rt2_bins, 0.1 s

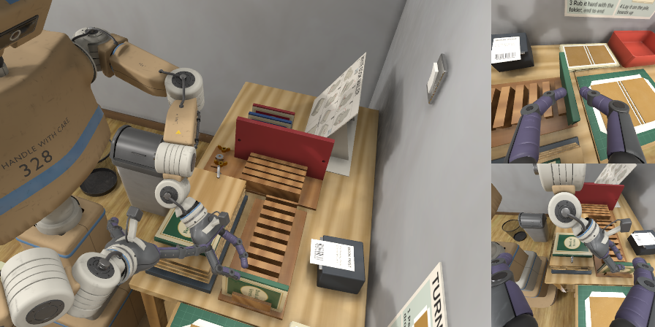R 411 -101 283, -3 82 -58, 100 4 0, 126, tips 0 -97 131, 0 97 132. L 567 -41 146, 77 -21 -60, -16 -98 15, 20, tips 0 18 146, 0 -18 147. Base. Camera 680 -473 914, -19 69 -69, 94 32 6

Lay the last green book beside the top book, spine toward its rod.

0 128 129 128 128 128 128 0 128 128 128 128 128 128 128 128 128 128 128 128 214 128 128 128 128 128 128 128 128 128
